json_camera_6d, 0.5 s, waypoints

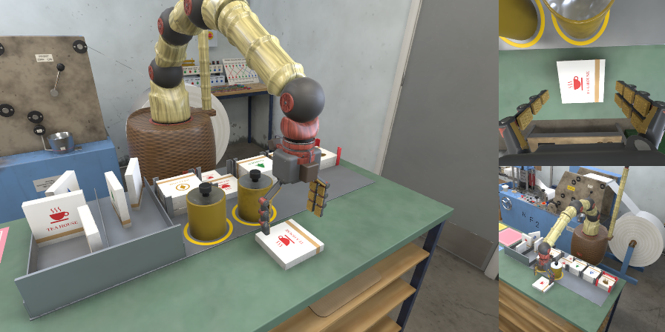R 95 129 630, -1 90 43, 84 -22 49, 132. Base. Camera 456, 1 -90 -43
{"arm": {"position": [0.095, 0.129, 0.630], "rotation": [-0.538, -0.365, 0.760, 0.843, -0.222, 0.490], "gripper": 0.132}, "base": [0.000, 0.000, 0.000]}

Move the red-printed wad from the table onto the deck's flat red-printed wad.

{"arm": {"position": [0.095, 0.162, 0.647], "rotation": [-0.538, -0.368, 0.759, 0.843, -0.228, 0.487], "gripper": 0.132}, "base": [0.000, 0.000, 0.000]}
